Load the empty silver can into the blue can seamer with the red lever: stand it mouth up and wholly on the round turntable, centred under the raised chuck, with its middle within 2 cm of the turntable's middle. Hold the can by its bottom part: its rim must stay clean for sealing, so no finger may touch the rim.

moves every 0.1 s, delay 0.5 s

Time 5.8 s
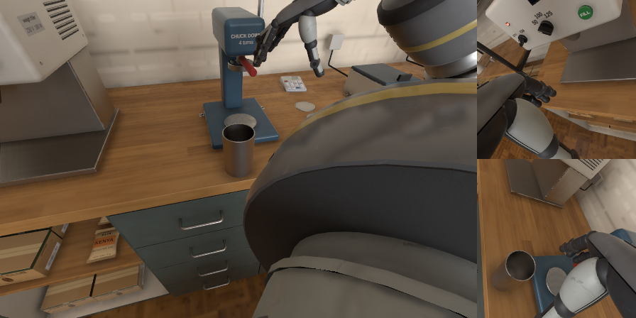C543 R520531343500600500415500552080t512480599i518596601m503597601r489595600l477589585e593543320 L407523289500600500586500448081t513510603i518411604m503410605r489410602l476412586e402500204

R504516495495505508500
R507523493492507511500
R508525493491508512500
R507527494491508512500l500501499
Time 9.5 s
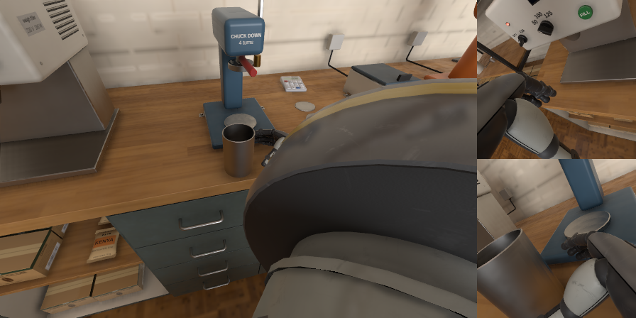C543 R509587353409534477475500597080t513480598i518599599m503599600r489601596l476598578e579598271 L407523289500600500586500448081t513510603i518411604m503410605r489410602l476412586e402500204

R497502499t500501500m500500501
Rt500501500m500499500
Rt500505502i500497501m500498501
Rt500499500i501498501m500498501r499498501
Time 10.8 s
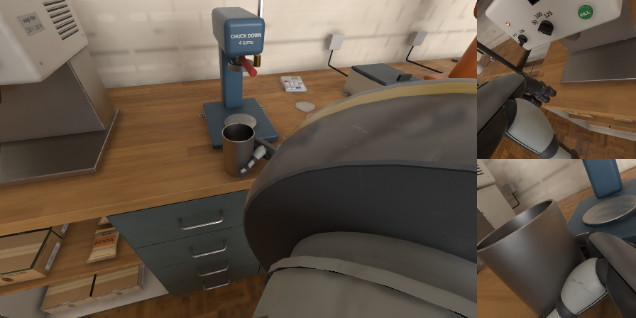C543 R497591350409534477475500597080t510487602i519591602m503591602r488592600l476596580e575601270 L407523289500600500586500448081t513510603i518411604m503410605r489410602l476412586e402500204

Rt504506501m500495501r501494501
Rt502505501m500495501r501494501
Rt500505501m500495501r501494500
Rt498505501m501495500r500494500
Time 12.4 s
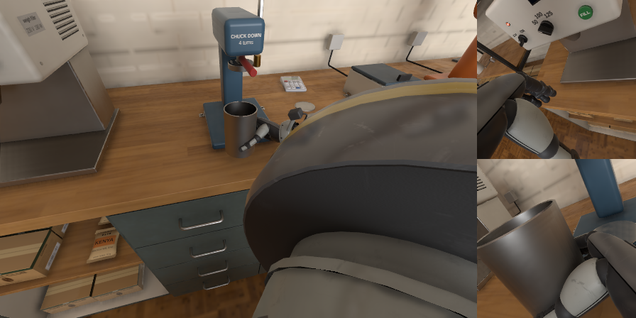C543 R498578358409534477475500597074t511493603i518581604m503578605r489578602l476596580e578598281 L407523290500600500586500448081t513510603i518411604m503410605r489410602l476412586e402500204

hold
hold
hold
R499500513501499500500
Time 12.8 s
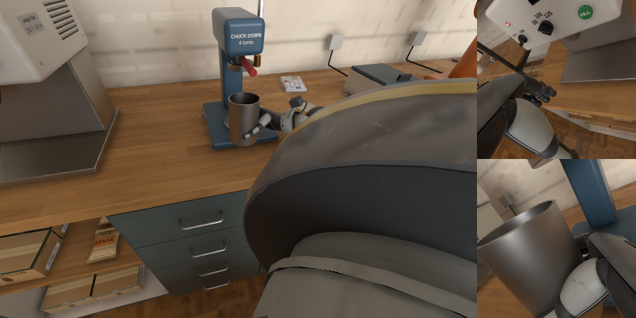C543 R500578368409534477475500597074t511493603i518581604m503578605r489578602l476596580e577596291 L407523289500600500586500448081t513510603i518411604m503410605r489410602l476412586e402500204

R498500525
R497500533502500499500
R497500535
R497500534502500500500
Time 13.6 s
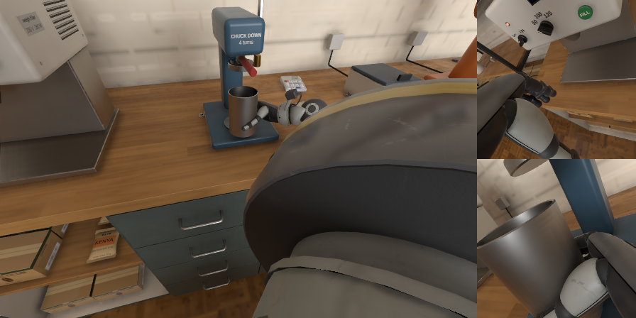C543 R500578378409535477474499597074t511493603i518581604m503578605r489578602l476596580e575594299 L407523289500600500586500448081t513510603i518411604m503410605r489410602l476412586e402500204

R499509511
R500509506
R500507503
R500504501
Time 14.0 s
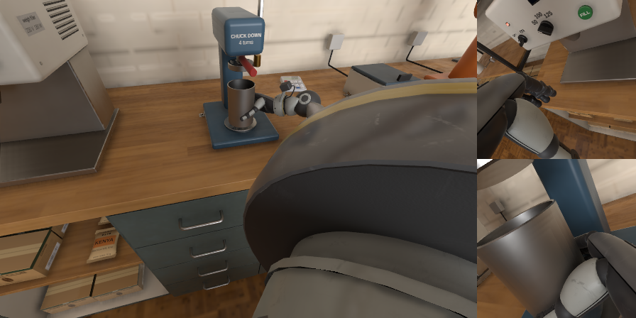C543 R499578392409535477474496597074t511493603i518581604m503578605r489578602l476596580e571591310 L407523289500600500586500448081t513510603i518411604m503410605r489410602l476412586e402500204

hold
hold
Rt500503501i500499500m500498500r500498500
Rt500499500i500500501m500499500r500499500
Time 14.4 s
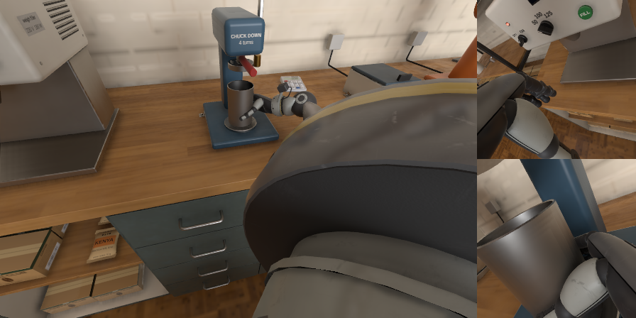C543 R498582397409535477474496597074t511493603i518581604m503578605r489578602l476596580e568591313 L407523289500600500586500448081t513510603i518411604m503410605r489410602l476412586e402500204

Ri500501500m500501500r500501500
Ri500501500r500501500l500501499
Rt500500501i500501500m500501500r500501500l500502498
R500501500i500501500m500502500r500501500
Rt500497499i500505500m500506500r500505500l500503497
Rt501495498i500505500m500511500r500509500l499506494
Rt501491496i499510497m500512499r501511498l498509491
Rt501491495i499511495m500511497r500512496
Rt501495497i500507496m500507496r500509496l499504496
Rt500500499i500502498l499503497
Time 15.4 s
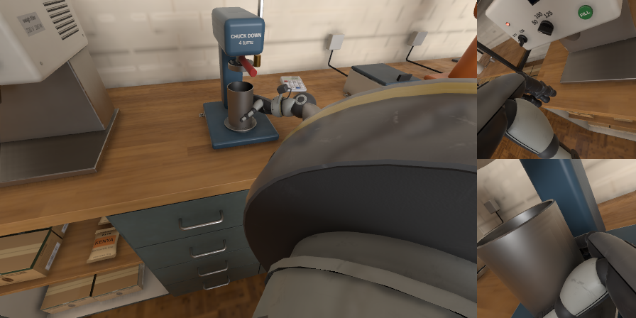C543 R498582397409535477475496597080t511489603i518584604m503580605r489580602l476596580e568591313 L407523289500600500586500448081t513510603i518411604m503410605r489410602l476412586e402500204

R505499501t502502501i500499500m500502499
R514499503t501502501i500500499
R524498506t500501501i500502498
R533498508i500503498
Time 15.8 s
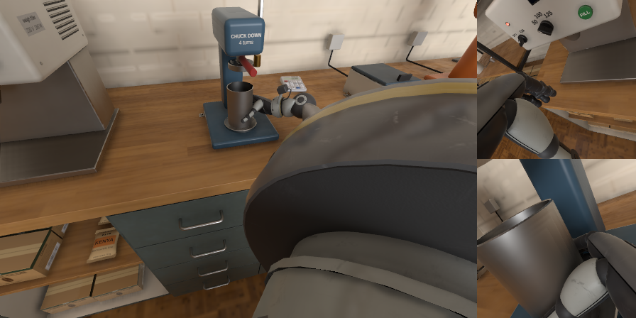C543 R498583397409535477475496597080t512481599i518595602m503593604r489592601l475603573e568591313 L407523289500600500586500448081t513510603i518411604m503410605r489410602l476412586e402500204

R538498510t499501500i500503498l500500499
R540498511i500503498l501500500
R538498510i500503498l500499501
R535498509i500503498l500499501
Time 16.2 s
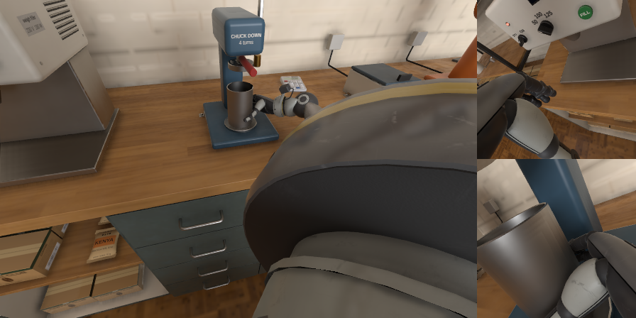C543 R501582398409535477475496597080t514481599i517593602m503597601r489597598l474604571e568591313 L407523289500600500586500448081t513510603i518411604m503410605r489410602l476412586e402500204

R531498508i500503498l500499501
R526498507i501503497l500499501
R518499504
R508499502l500499501
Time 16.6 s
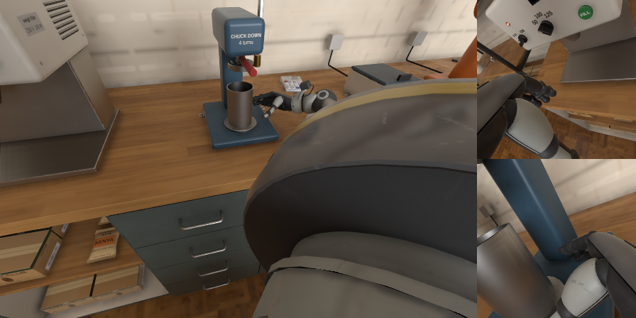C543 R516581402409535477475496597080t513483599i517593603m503597601r489597598l475604572e571588314 L407523289500600500586500448081t513510603i518411604m503410605r489410602l476412586e402500204

Ri500502499l501499501
hold
Rl500499501
Rl500499501
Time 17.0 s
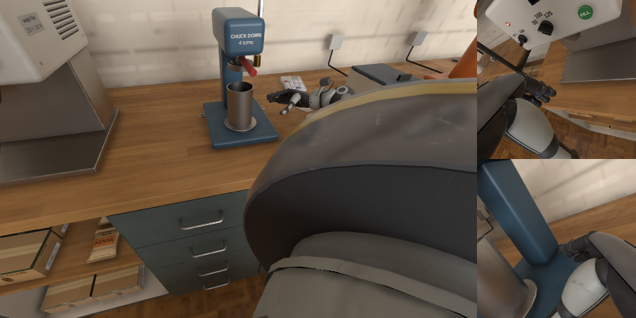C543 R530581406409535477474496597080t513483599i517594602m503597601r489597598l475601575e573584317 L407523289500600500586500448081t513510603i518411604m503410605r489410602l476412586e402500204

Rl500498502
Rl500498502
Rl500497502
Rl500498502
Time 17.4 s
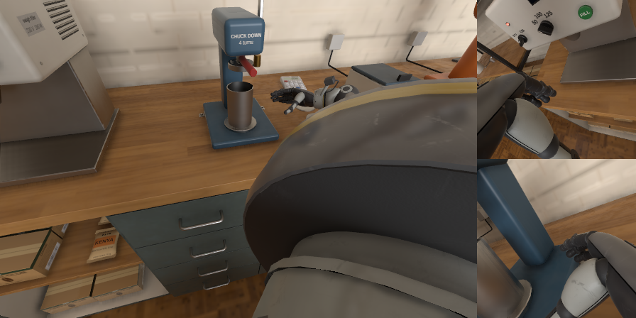C543 R532580406409535477474496597080t512483599i518596600m503597601r489597598l476599577e574583318 L407523289500600500586500448081t513510603i518411604m503410605r489410602l476412586e402500204

hold
hold
hold
hold
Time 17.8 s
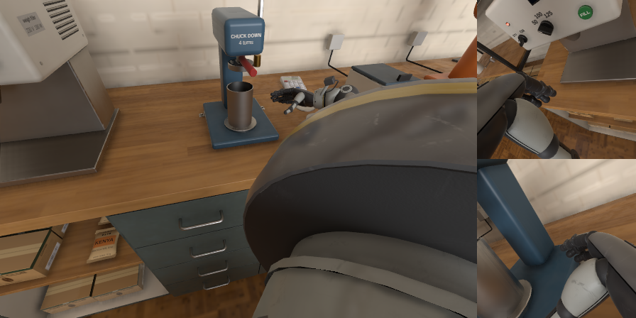C543 R532580406409535477475496597080t513483599i518596600m503597601r489597598l476597579e574583317 L407523289500600500586500448081t513510603i518411604m503410605r489410602l476412586e402500204

hold
hold
hold
hold
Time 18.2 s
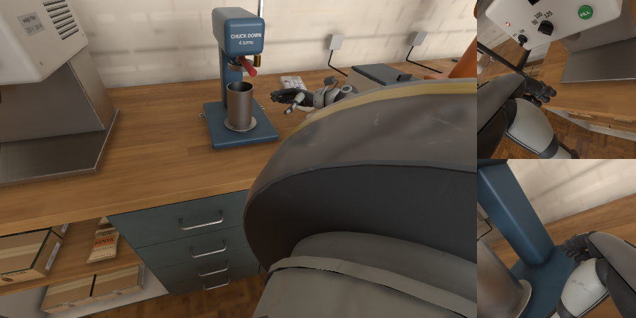C543 R532580406409535477475496597080t512483599i518596600m503597601r489597598l476596580e574583317 L407523289500600500586500448081t513510603i518411604m503410605r489410602l476412586e402500204

done
